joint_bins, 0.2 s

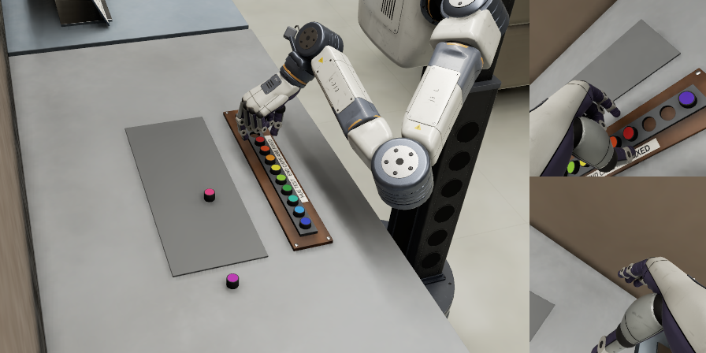R joints 99 26 -68 87 -116 97 -126, 626 -94 336, 0 0 -100, 100 0 0, 96, tips 15 -12 123, 21 106 124, 4 106 125, -13 107 122, -28 104 102. L joints 51 39 -70 136 26 -101 78, 423 99 45, 0 0 -100, -100 0 0, 30, tips 15 -16 125, 15 -77 125, 7 -44 66, -10 -41 59, -22 -40 53. Torso joints 688. Camera 842 1191 887, -29 -72 -63, -94 33 5

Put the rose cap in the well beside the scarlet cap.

128 128 128 128 128 128 128 255 128 128 128 128 128 128 128 128 128 128 128 128 128 128 128 136 138 140 124 145 134 118 86 128 127 128 128 129 128 127 129 133 128 128 131 129 128 130 128
